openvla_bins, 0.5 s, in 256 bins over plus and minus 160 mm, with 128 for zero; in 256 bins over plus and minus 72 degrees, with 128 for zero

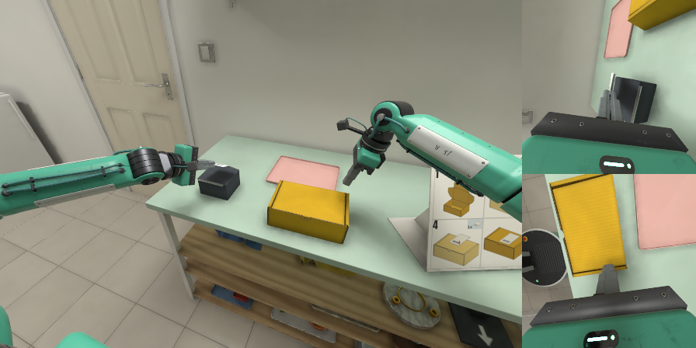R 257 20 634, -25 74 62, 33 -54 78, 0. L -164 -31 691, 55 -6 83, -16 97 17, 0. Base. Head 21 34. Camera 532, 0 -82 -57

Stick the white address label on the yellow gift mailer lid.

128 128 128 128 128 128 0 214 134 101 126 128 128 0 128 128 128 128 128
